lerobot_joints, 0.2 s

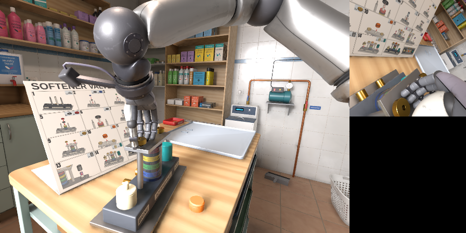R joints 136 14 53 103 -75 -91 135, 468 -57 152, 0 0 -100, 40 -92 0, 35, tips 13 15 105, 18 63 106, 3 63 105, -11 63 102. Torso joints 725. Base. Camera 232 201 271, 50 -85 -19, -86 -51 3
{"j1.pos": 136.1, "j2.pos": 14.2, "j3.pos": 52.7, "j4.pos": 102.5, "j5.pos": -74.5, "j6.pos": -90.5, "j7.pos": 135.3, "grip.pos": 44, "thumb_x.pos": 12.6, "thumb_y.pos": 15.2, "thumb_z.pos": 104.8, "index_x.pos": 18.0, "index_y.pos": 63.4, "index_z.pos": 105.8, "middle_x.pos": 3.1, "middle_y.pos": 62.9, "middle_z.pos": 105.4, "ring_x.pos": -10.8, "ring_y.pos": 63.2, "ring_z.pos": 101.9, "t1.pos": 724.7, "forward.pos": 0.0, "left.pos": 0.0, "turn_left.pos": 0.0}

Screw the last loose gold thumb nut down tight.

{"j1.pos": 138.7, "j2.pos": 23.9, "j3.pos": 53.5, "j4.pos": 114.8, "j5.pos": -88.3, "j6.pos": -78.6, "j7.pos": 116.3, "grip.pos": 44, "thumb_x.pos": 12.4, "thumb_y.pos": 15.4, "thumb_z.pos": 104.8, "index_x.pos": 18.0, "index_y.pos": 63.3, "index_z.pos": 105.9, "middle_x.pos": 3.1, "middle_y.pos": 63.0, "middle_z.pos": 105.4, "ring_x.pos": -10.8, "ring_y.pos": 63.2, "ring_z.pos": 101.9, "t1.pos": 725.7, "forward.pos": 0.0, "left.pos": 0.0, "turn_left.pos": 0.0}
